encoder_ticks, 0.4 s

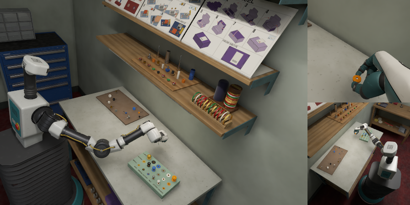R joints 55 49 63 62 -77 -14, 603 -554 99, 15 26 -95, 99 -3 15, 5, tips 15 34 124, 15 63 125, 7 45 65, -10 42 58, -22 41 53. Torso joints 238. Base. Camera -333 -1206 1189, 65 51 -57, 68 -72 13
2677,2606,2760,2758,1167,1893,5,15,34,124,15,63,125,7,45,65,-10,42,58,-22,41,53,238,0,0,2048

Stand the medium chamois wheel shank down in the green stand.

2675,2605,2765,2756,1167,1896,0,15,40,123,16,57,123,7,45,65,-10,41,59,-21,40,53,238,-5,-33,1918
